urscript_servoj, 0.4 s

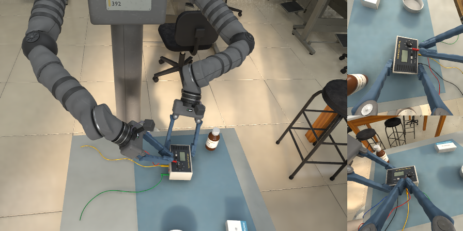R joints 72 14 -77 49 -81 63 -80, 711 50 64, 13 77 -63, 99 -17 0, 0. L joints 60 34 -67 96 -156 79 24, 666 104 36, 53 -24 -81, -25 -96 11, 71. Camera 1155 -110 743, -65 23 -72, 22 97 11
servoj([1.2624, 0.2467, -1.3517, 0.8583, -1.4108, 1.0942, -1.3999]) # right
rq_move(255) # right
servoj([1.0404, 0.5902, -1.1756, 1.6769, -2.7287, 1.3720, 0.4153]) # left
rq_move(109) # left

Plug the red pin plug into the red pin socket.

servoj([1.2595, 0.2477, -1.3513, 0.8589, -1.4109, 1.0910, -1.4002]) # right
servoj([1.0409, 0.5898, -1.1752, 1.6756, -2.7267, 1.3724, 0.4142]) # left
rq_move(129) # left
